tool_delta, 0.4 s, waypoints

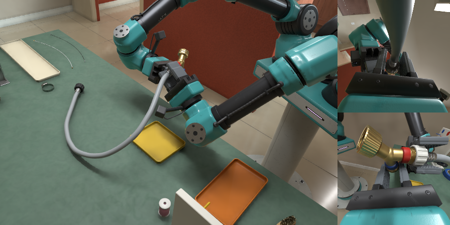R 56 446 701, 79 6 -61, -56 -33 -76, 25. L 27 398 660, -57 -51 64, 49 -84 -23, 33. Camera 617, 4 64 77, 100 -6 0

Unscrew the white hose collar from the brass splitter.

R501501500500500500475 L499498500572497476467
